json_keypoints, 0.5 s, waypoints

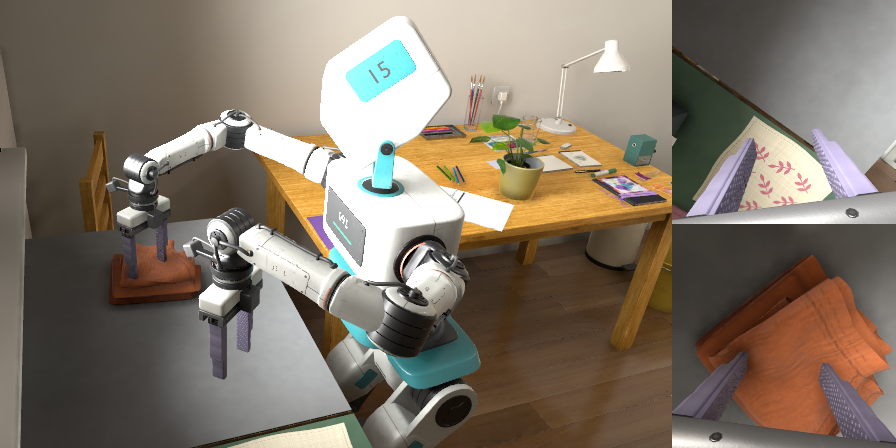R 525 -300 835, 0 0 -100, -79 -62 0, 88. L 447 229 958, 0 0 -100, -71 -70 0, 69. Base. Camera 670 1104 1739, -36 -80 -49, -92 37 8
{"right": {"points": [524.5, -299.8, 954.5, 567.6, -266.4, 834.8, 482.6, -333.1, 834.3]}, "left": {"points": [447.7, 228.9, 1078.2, 415.5, 197.5, 958.3, 479.1, 260.0, 958.1]}, "base": [0.0, 0.0, 0.000]}

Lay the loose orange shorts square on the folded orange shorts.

{"right": {"points": [529.4, -297.8, 980.5, 571.9, -266.6, 859.9, 484.6, -330.6, 861.1]}, "left": {"points": [447.9, 228.7, 1077.9, 415.6, 197.4, 958.0, 479.2, 259.9, 957.8]}, "base": [0.1, 0.0, 0.000]}
